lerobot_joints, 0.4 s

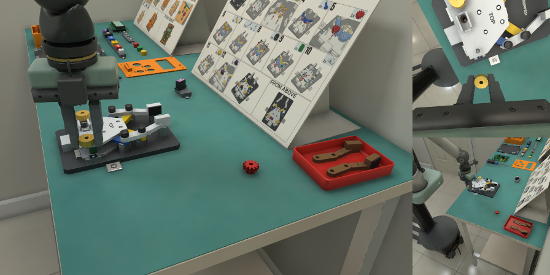R joints 3 19 19 120 -8 42 -54, 452 95 73, 0 1 -100, 96 -27 0, 23. Torso joints 490. Camera 410 -401 363, 38 77 -52, 90 -43 3
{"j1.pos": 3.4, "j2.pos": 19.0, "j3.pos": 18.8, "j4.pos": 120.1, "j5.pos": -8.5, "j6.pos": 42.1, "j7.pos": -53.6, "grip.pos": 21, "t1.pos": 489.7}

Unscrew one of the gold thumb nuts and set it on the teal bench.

{"j1.pos": -3.0, "j2.pos": 19.6, "j3.pos": 9.3, "j4.pos": 122.2, "j5.pos": -4.7, "j6.pos": 38.2, "j7.pos": -17.3, "grip.pos": 0, "t1.pos": 489.7}
